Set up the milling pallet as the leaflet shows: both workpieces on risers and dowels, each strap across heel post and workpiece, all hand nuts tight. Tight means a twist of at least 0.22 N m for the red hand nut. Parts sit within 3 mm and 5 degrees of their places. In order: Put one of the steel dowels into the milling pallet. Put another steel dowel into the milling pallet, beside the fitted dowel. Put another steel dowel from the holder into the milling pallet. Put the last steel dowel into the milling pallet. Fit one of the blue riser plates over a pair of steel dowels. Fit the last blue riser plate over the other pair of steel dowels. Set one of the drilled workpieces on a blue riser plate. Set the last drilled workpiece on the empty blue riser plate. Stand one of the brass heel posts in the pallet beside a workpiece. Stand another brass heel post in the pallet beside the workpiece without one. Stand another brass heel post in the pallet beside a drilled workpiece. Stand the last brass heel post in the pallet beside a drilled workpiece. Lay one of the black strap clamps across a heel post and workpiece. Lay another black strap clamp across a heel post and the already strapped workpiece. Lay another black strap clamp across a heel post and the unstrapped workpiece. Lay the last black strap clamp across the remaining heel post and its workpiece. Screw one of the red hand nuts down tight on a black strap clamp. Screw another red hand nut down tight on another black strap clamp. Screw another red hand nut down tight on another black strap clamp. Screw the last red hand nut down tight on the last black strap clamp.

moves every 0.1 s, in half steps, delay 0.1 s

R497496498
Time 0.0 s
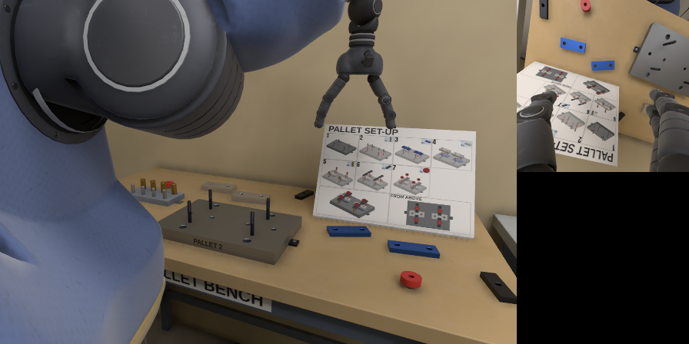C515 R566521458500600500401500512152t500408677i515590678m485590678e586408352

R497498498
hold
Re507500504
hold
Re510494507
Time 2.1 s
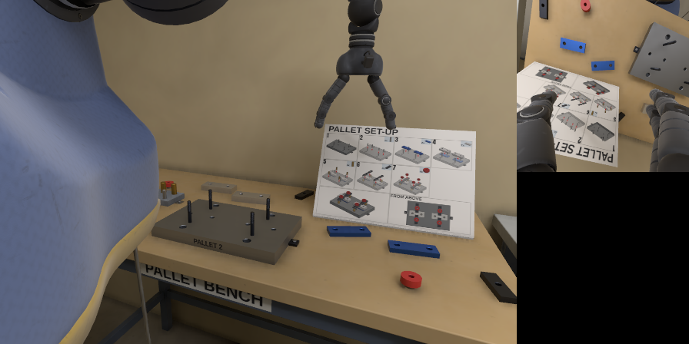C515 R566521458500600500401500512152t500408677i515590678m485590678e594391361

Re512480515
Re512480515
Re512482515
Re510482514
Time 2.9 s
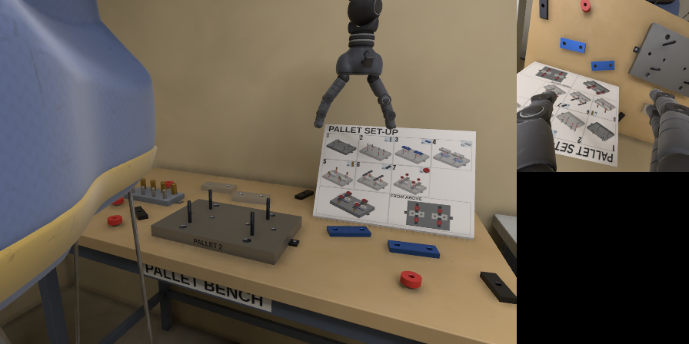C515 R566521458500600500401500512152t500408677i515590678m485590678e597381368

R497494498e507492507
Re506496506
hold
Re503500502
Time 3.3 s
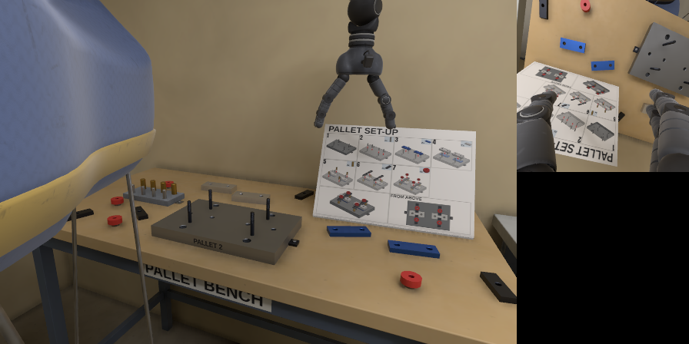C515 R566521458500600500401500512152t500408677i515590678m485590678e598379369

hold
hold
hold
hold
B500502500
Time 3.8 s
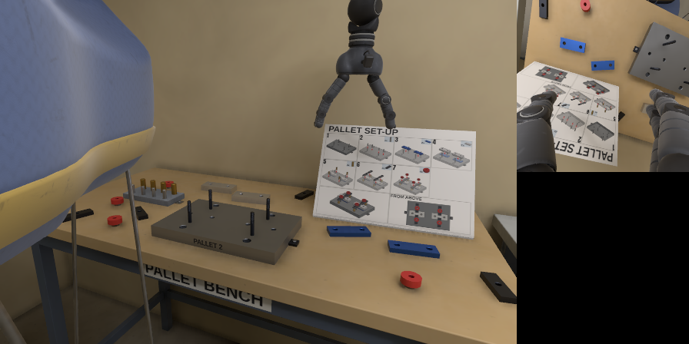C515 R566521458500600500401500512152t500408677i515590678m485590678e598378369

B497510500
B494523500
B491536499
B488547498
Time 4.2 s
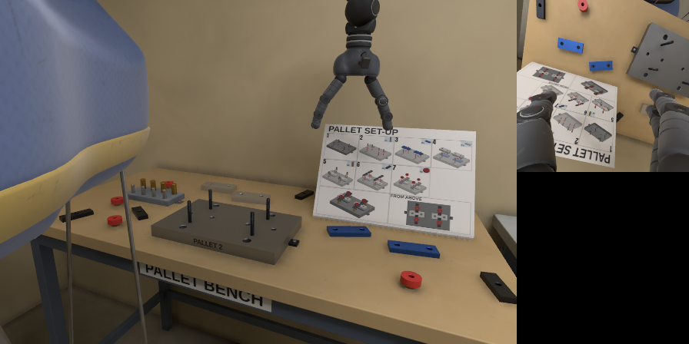C515 R558522457500600500401500512152t500408677i515590678m485590678e588378368

B485555499
B484559499
B485557499
B487552499
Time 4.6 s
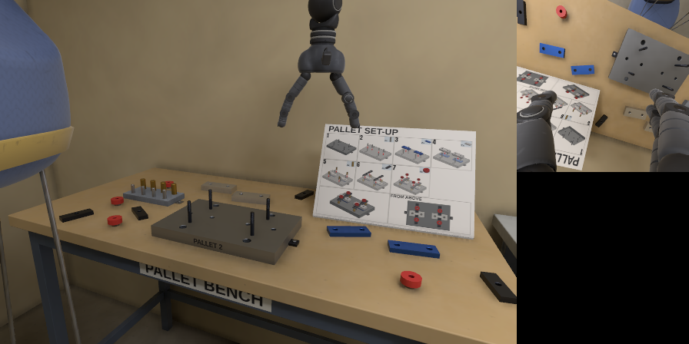C515 R532520453501600500401501513152t500408677i515590678m485590678e564378364

B489543500
B492530500
B496516500
hold
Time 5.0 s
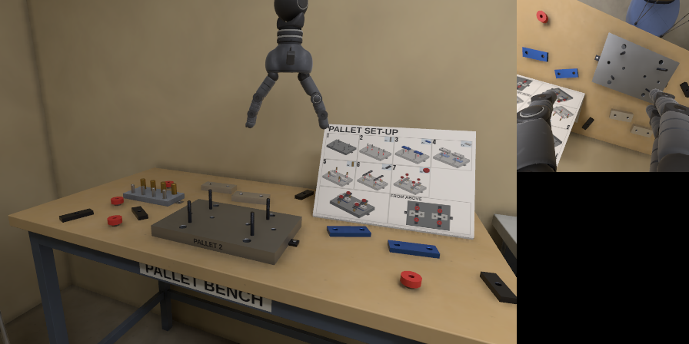C515 R520521451501600500401501513152t500408677i515590678m485590678e551378362

hold
hold
hold
hold
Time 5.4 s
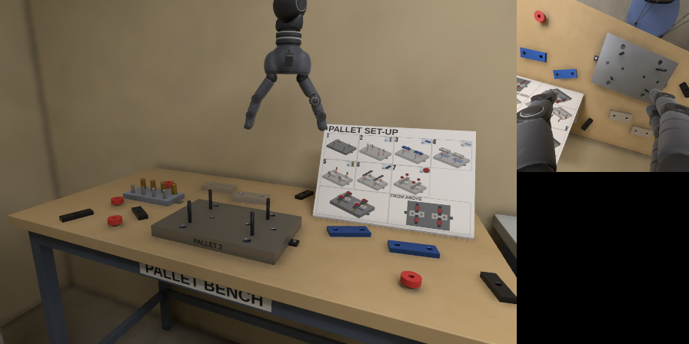C515 R521522451500600500401500513152t500408677i515590678m485590678e551378362

hold
hold
hold
hold
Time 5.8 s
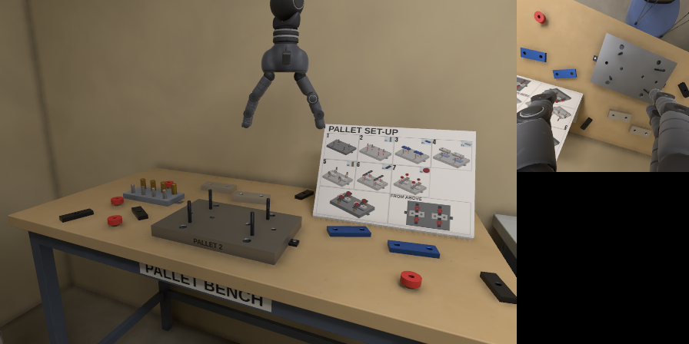C515 R520521451500600500401500513152t500408677i515590678m485590678e551378362

hold
hold
R497494498
R499494497
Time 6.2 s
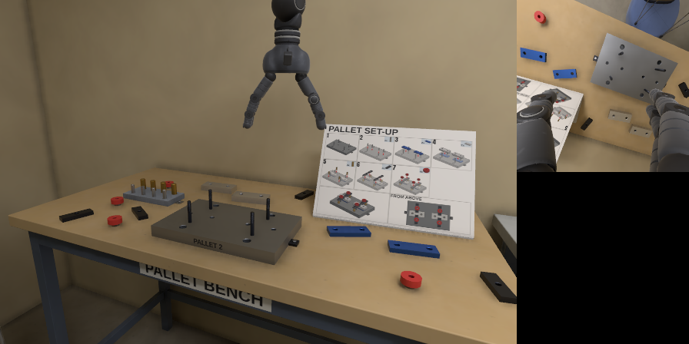C515 R520521451500600500401500513152t500408677i515590678m485590678e551378362

R502496494502502501500
R503496495502504501500
R504496493
R506494494500504500500e504504493
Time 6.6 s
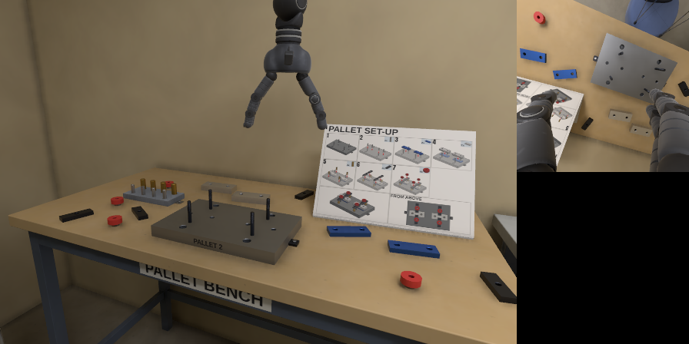C515 R521521451500600501401500514152t500408677i515590678m485590678e552379360

R506494494502504501500e504502491
R506494494502504501500e506506487
R507496493502504501500e508508484
R509496489502506501500e508508481
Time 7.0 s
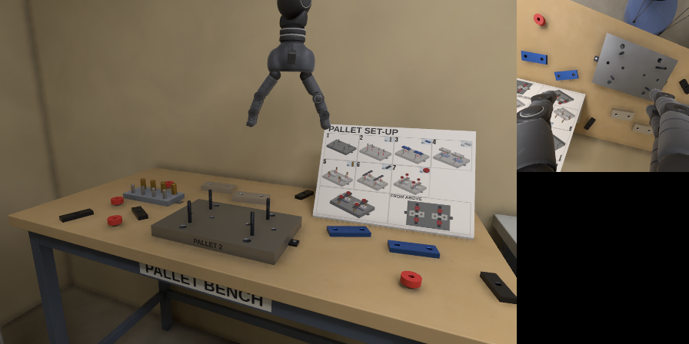C515 R523520450499600502402498518152t500408677i515590678m485590678e553379357

R509494489502506501500e509510482
R508494491503506502500e509510479
R510494492503506502500e509508479
R512496489503508502500e509512479
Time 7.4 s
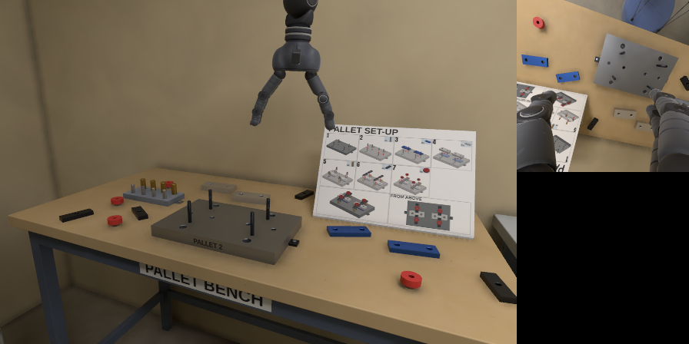C515 R526520448497600503402497521152t500408677i515590678m485590678e554380352

R512496489503508502500e511512476
R512496489502508504500e511514476
R512496489502508504500e510516478
R511498488502508504500e510516473
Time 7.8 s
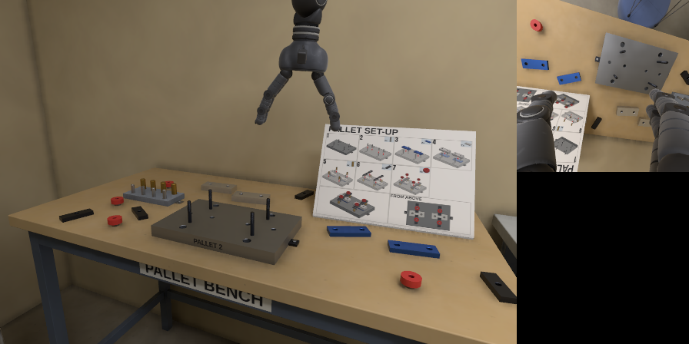C515 R529519446495600505404494527152t500408677i515590678m485590678e556382347

R511498488502508504500e513516470
R511498488502508504500e513520473
R511500488504510505500e512520472
R509502487504510505500e511520469
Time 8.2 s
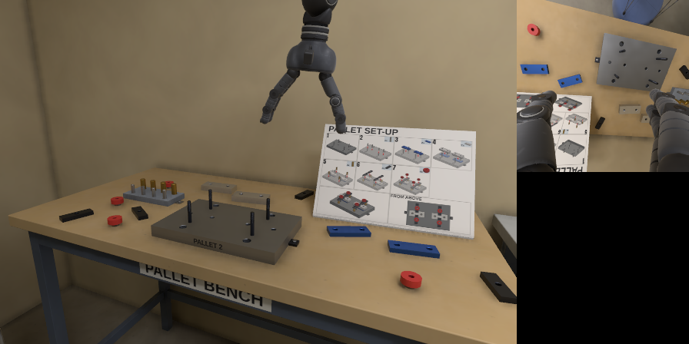C515 R532520444492599508406490533152t500408677i515590678m485590678e558385340

R509500487504510505500e512524472
R509502487504510505500e513524470
R508504488503510507500
R505504489503510507500
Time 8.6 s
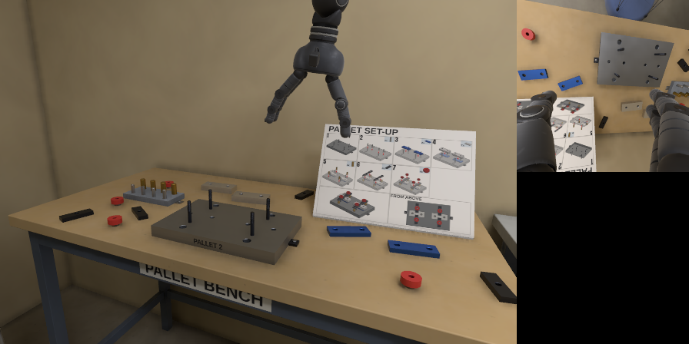C515 R534521442488599512410484540152t500408677i515590678m485590678e561389333

R503506488503510507500
R502506489504508508500e511530469
R499508490504508508500
R498508492504510508500
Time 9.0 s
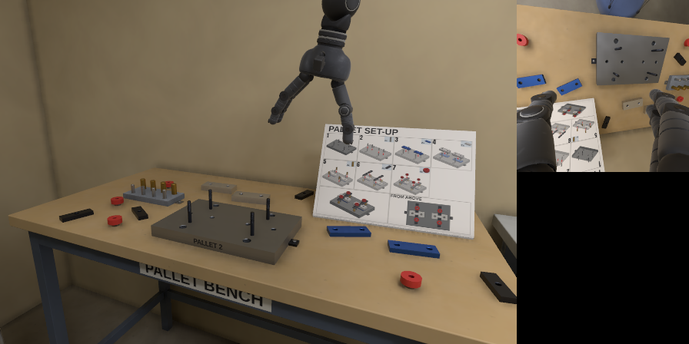C515 R535523440483597515414478546152t500408677i515590678m485590678e563394327

R497510493503510509500
R494512494503510509500
R492512494503510509500e511542476
R491512496503508509500e512544474
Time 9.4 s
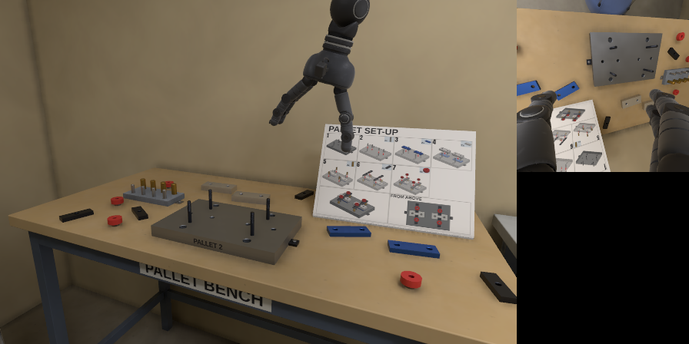C515 R535526439478596519419472551152t500408677i515590678m485590678e565402321

R488514499503508509500e512546479
R486514500505508511500e509546482
R482516502504508512500e511548481
R481514504504508512500e509550487
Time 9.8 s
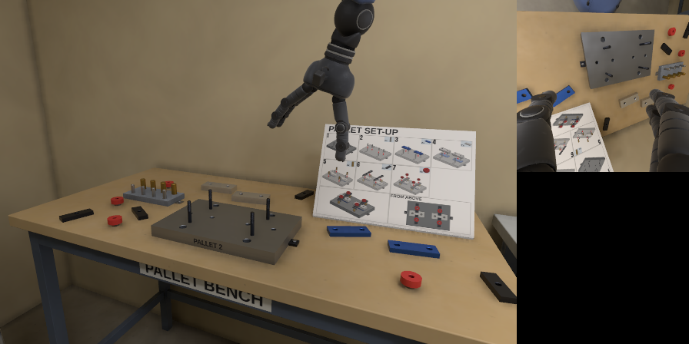C515 R533529439472593523424464554152t500408677i515590678m485590678e567410317

R477516506504508512500e508550488
R476516508504506512500e507552493
R472516510504506512500e507550493
R470514513504506512500e506550499
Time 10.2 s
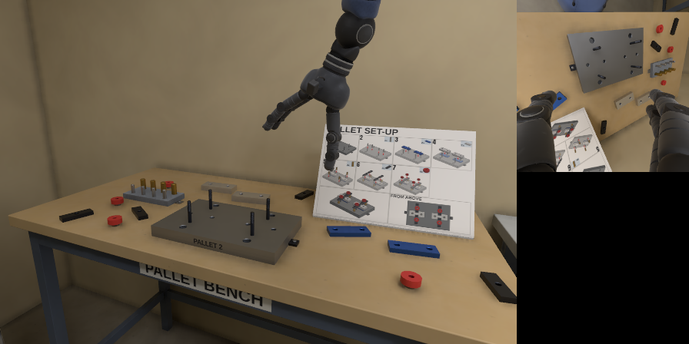C515 R528533441465590527431456557152t500408677i515590678m485590678e569421314

R467514514504504512500e506550499
R464514514504504512500e504550501
R462514518504504512500
R458512520501504513500
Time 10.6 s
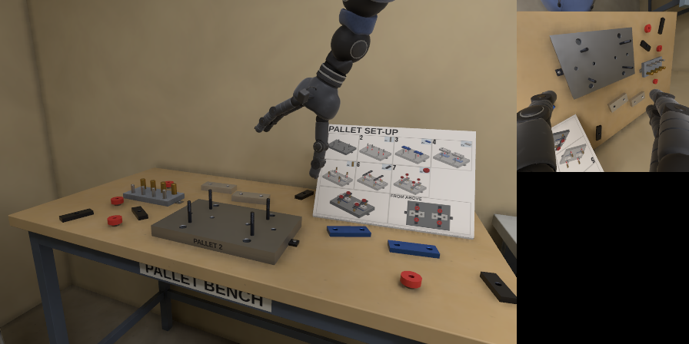C515 R520537445457585531438448559152t500408677i515590678m485590678e570431314

R455512521501502513500
R453510524504502512500
R452508526504502512500
R449506526503500514500
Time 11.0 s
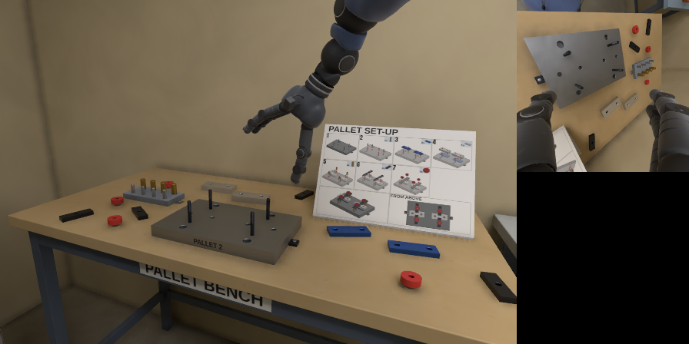C515 R512540450451581532443442559152t500408677i515590678m485590678e570440318

R446506527503500514500e502548523
R445504528502500511500e501540527
R443500532502498511500e500536533
R435502533501496513500e498542539
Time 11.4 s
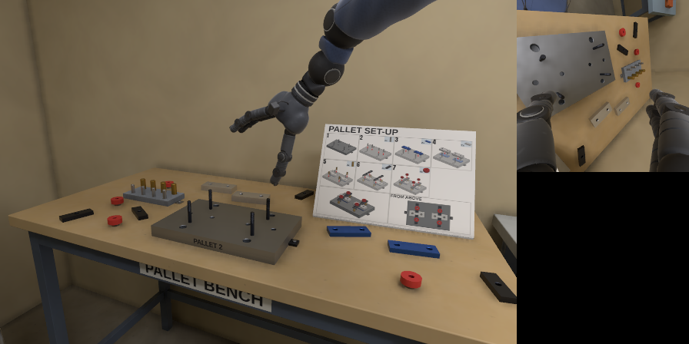C515 R502542455445576533448437558152t500408677i515590678m485590678e570449323

R427500541501496513500e497544548
R432504541501496510500e495544554
R437502540502494508500e493540553
R436502542502492508500e491540557
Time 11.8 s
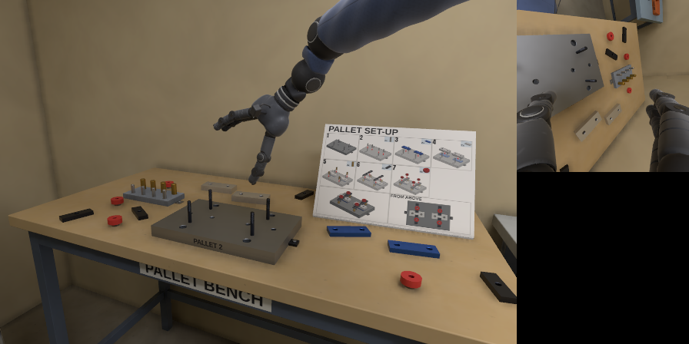C515 R487543465436571531452432556152t500408677i515590678m485590678e569459334

R432504544501492506500e488542564
R430504547499490504500e486540572
R429504549501490503500e482538582
R431502550502488501500e479534582
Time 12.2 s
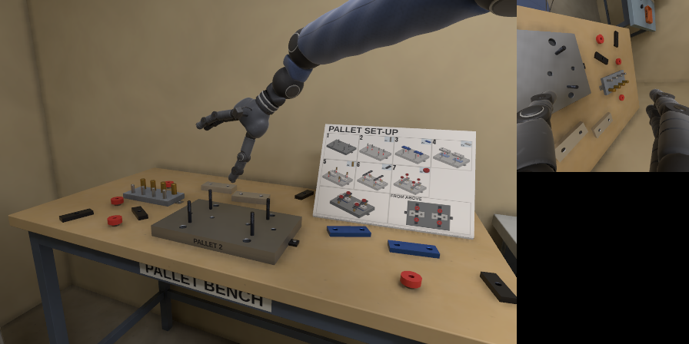C515 R474544474432568527451430553152t500408677i515590678m485590678e566467350

R431500546500488500500e476530583
R431498546501488498500e475524582
R430498545499486497500e470520588
R428494543499486497500e469516587
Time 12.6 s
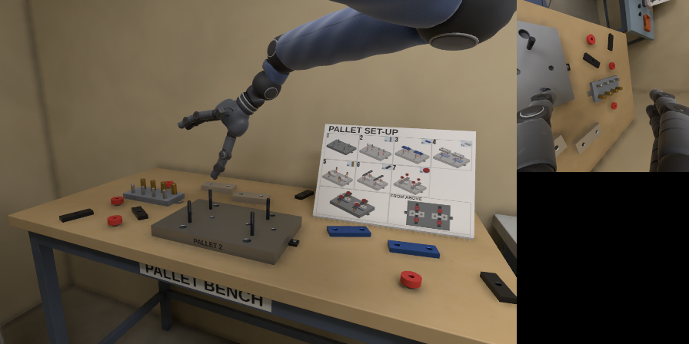C515 R458545486429568520446430547152t500408677i515590678m485590678e561473368

R429492542501486496500e467510586
R429490539501486496500e464504587
R426490535501486496500e462498585
R424490531500486493500e460492586
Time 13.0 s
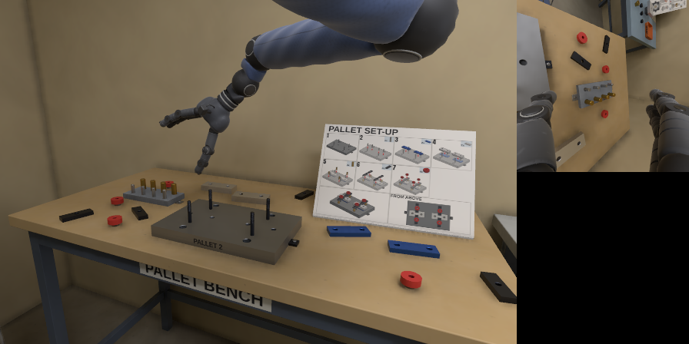C515 R445545493429569513441432542152t500408677i515590678m485590678e553474387

R426488528500486493500e458488585
R424488524500486493500e456482584
R426490521499486490500e455478578
R428490517499486490500e454474577
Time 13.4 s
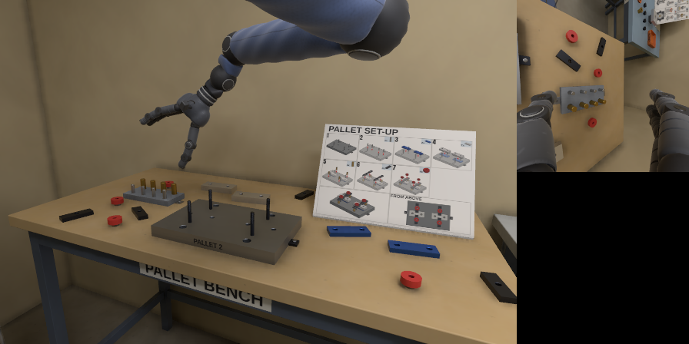C515 R430543499432573505433435536152t500408677i515590678m485590678e544470404

R433490511499488490500e457464572
R438492507499488487500e457464565
R443492506499490487500e456464562
R447494503499490487500e458460556
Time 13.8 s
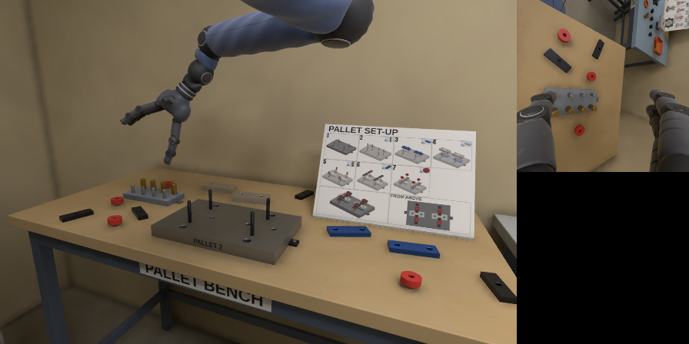C515 R417542502438578499425441530152t500408677i515590678m485590678e535463418

R451494501499490487500e458452556
R457494500500490486500e457454551
R461496501502492487500e460454546
R466494501502492487500e461452541
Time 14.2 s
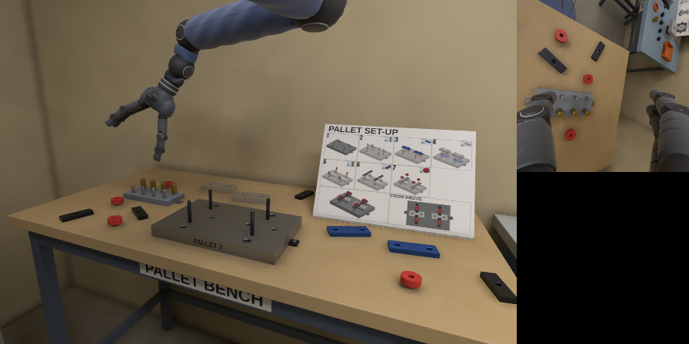C515 R407542503445583494418448524152t500408677i515590678m485590678e526452429

R471498500500492486500e457454543
R473492501500492486500e456450538
R477494502501494484500e457452539
R482496502503494485500e462452532
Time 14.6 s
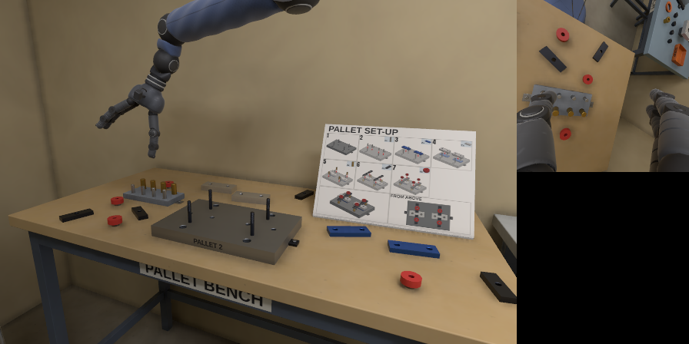C515 R402541504454588492412456520152t500408677i515590678m485590678e517442437

R486494503503494485500e461454529
R491492503503496485500e461450527
R492492504503496485500e459452526
R492494504503496485500e460456524
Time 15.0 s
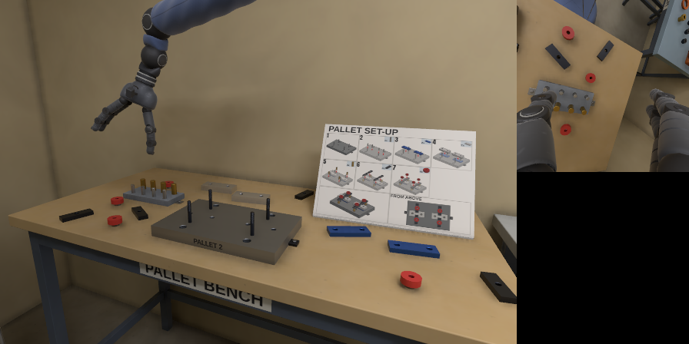C515 R400541505464593492408465516152t500408677i515590678m485590678e509431443

R497492505503496485500e462458521
R498490506503498485500e461454519
R501490506503498485500e462460518
R503490507503498488500e464460514
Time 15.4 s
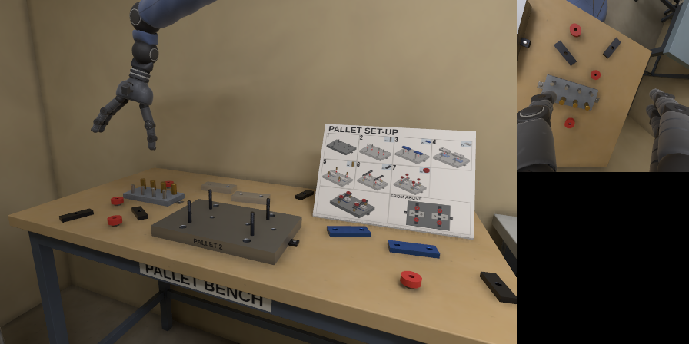C515 R400540507473596492404475513152t500408677i515590678m485590678e502422447

R504490508503498488500e468462512
R504488508503498488500e465464513
R506488506503498488500e469468511
R506488506503498488500e470468509
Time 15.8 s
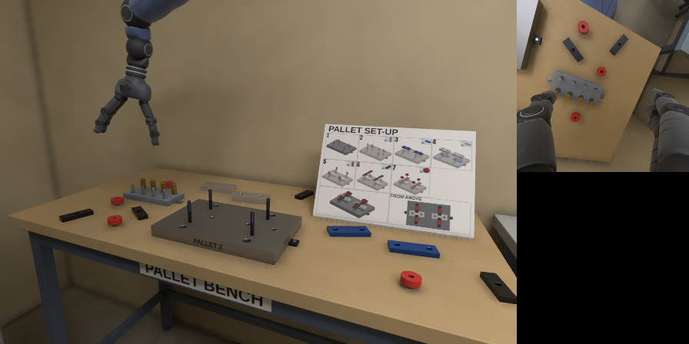C515 R402538509483598494402483511152t500408677i515590678m485590678e495414449

R507490507503498488500e474470507
R507488507504498491500e471472507
R506490506504500491500e475472505
R506488506504500491500e475476505
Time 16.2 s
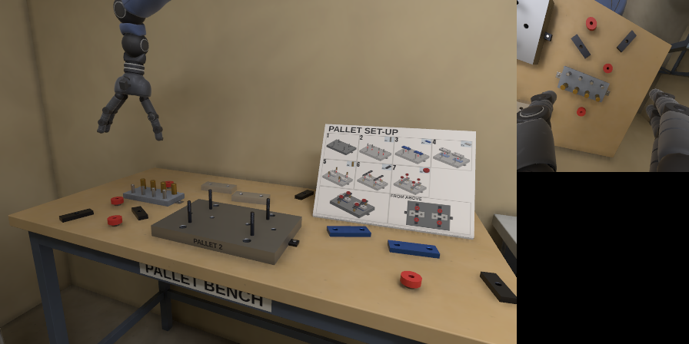C515 R404536511490599497401490510152t500408677i515590678m485590678e490406450

R507490504503500492500e477482506
R507488504503500492500e479486506
R507488504503500492500e481484504
R505492503502500494500e481486504
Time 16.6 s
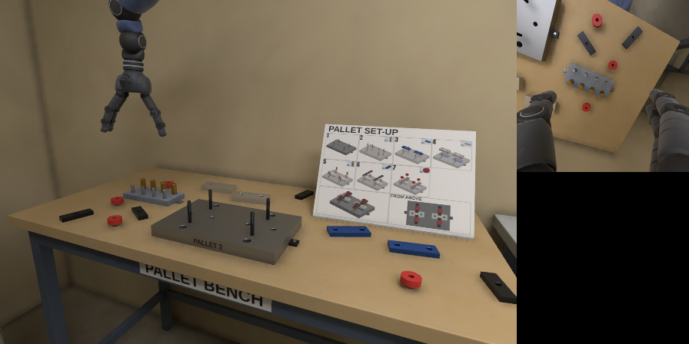C515 R406534512495600498401495509152t500408677i515590678m485590678e486402450

R502490504502500494500
R503492502
R502494501502500497500
R502494501502500497500
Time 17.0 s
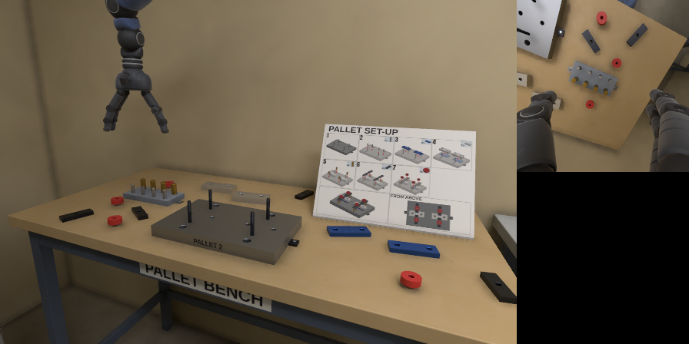C515 R407533513498600499400498509152t500408677i515590678m485590678e484399450

R500494500e488494504
hold
R498496499
hold
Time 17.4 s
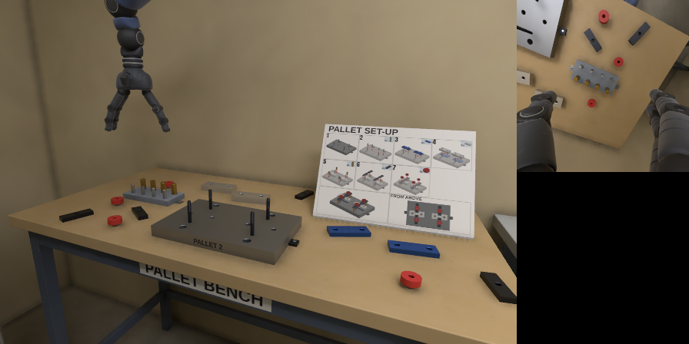C515 R408533514499600500400499509152t500408677i515590678m485590678e483398450

hold
hold
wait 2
R495494497
R493494496
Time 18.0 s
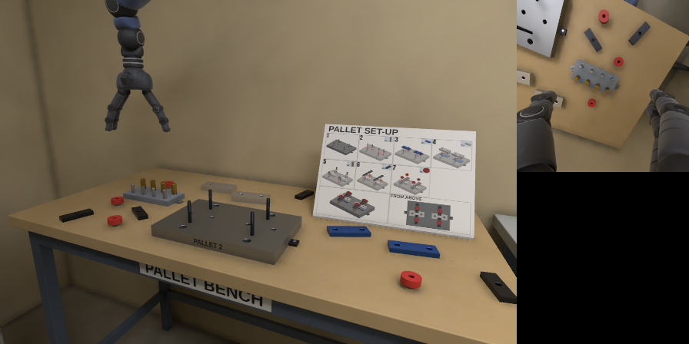C515 R408533514499600500400499509152t500408677i515590678m485590678e483398450

hold
hold
hold
R493508500t500507500i500494500m500494500
R489520502t500512500i500488500m500488500
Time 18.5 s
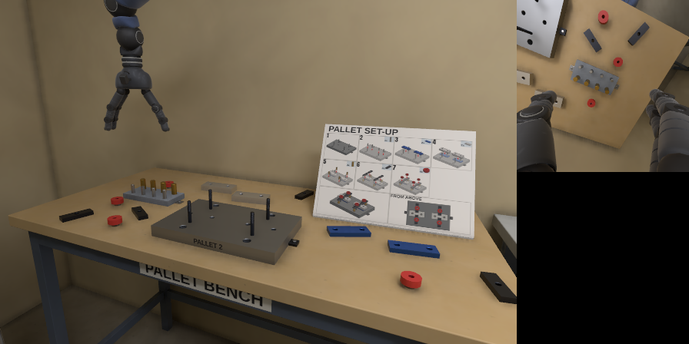C515 R408532514499600500400499509152t500408677i515590678m485590678e483398450

R485528504t500511500i500489500m500489500
R484530506t500509499i500490499m500490499
R482532505t500507500i500489500m500489500
R482532505501500498500t500506500i500489500m500489500
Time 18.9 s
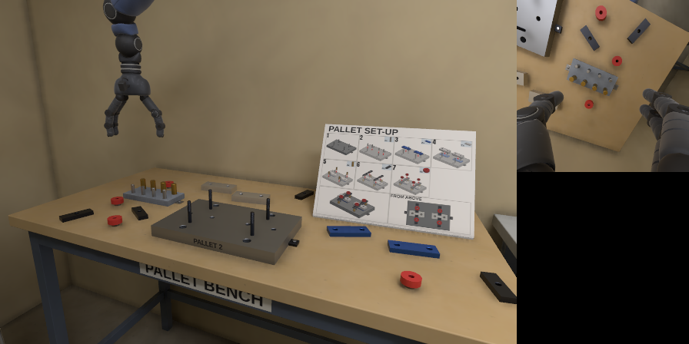C515 R405539515499600500400499509130t500423677i515575678m485575678e480403453

R484534506t500506500i500488500m500488500
R484532506t500507500i500489500m500489500e476524515
R485534504t500507500i500489500m500489500
R485534504t500508500i500488500m500488500
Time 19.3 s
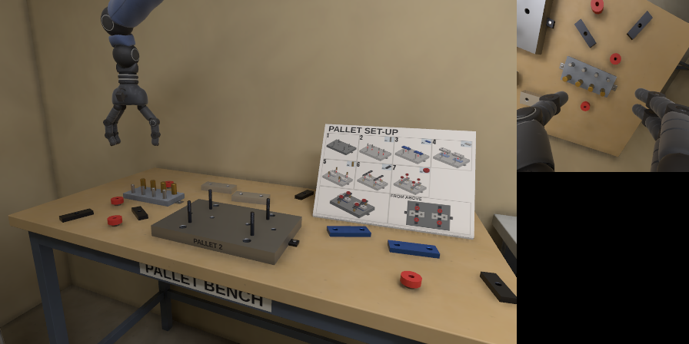C515 R402546517500600500400500509108t500431677i515561678m485561678e475408456

R488534504t500508500i500488500m500488500
R489534502t500509500i500488500m500488500
R489536502t500509500i500488500m500488500
R489536502t500509500i500488500m500488500
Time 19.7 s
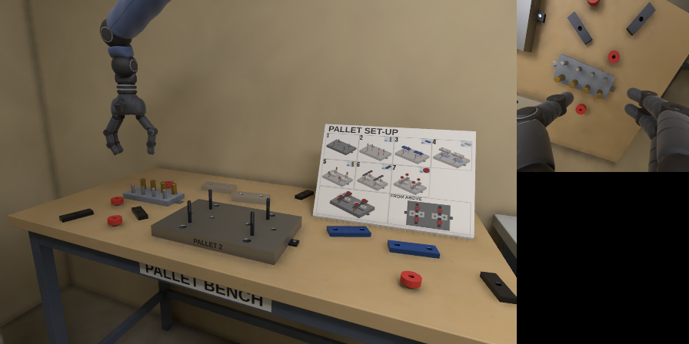C515 R400555518500600500400500509084t500441677i515547678m485547678e473414458

R492534502t500509500i500488500m500488500
R493536500t500511500i500488500m500488500e483530511
R494536501500500500500t500511500i500487500m500487500e484524509
R496536499t500512500i500487500m500487500e487528508
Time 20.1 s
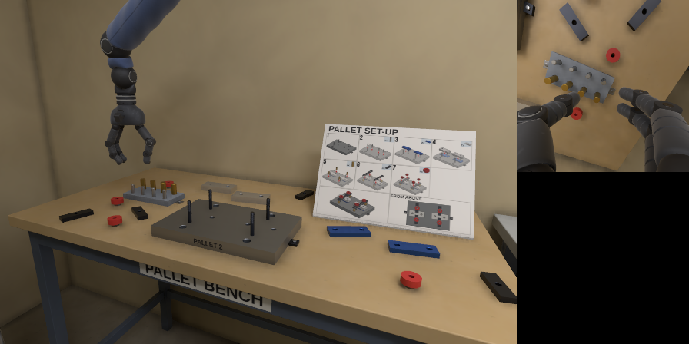C515 R399564519500600500400500509054t500454677i515531678m485531678e470419460

R497536498t500512500i500494500m500494500
R497536498t500513500i500495500m500495500
R496528499t500513500
R497520498t500502499
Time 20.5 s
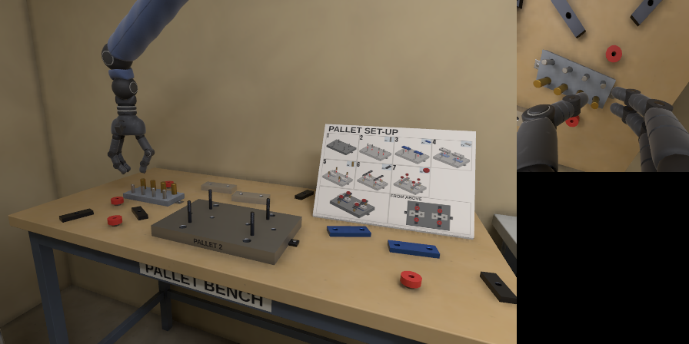C515 R398571519500600500400500509033t500468677i515523678m485523678e468425461

R497510498t500506498i500494498m500494498
Rt500505500i500499500m500499500
Rt500506499i500496499m500496499
Rt500510497i500493498m500493498
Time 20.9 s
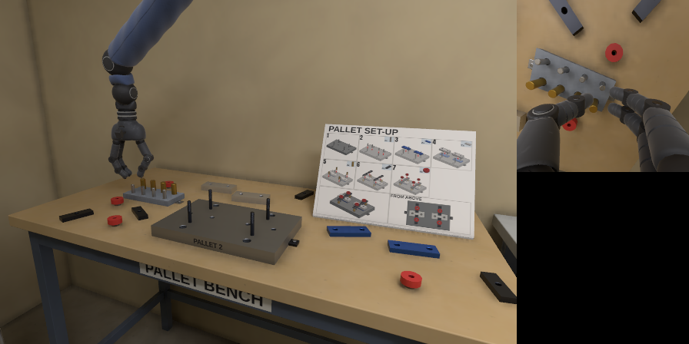C515 R398573519500600500400500509021t500476676i515520678m485520678e468426462

R499500497t500501500i500502500m500502500
R502514494i500504501m500504501
R504530491
R503540492
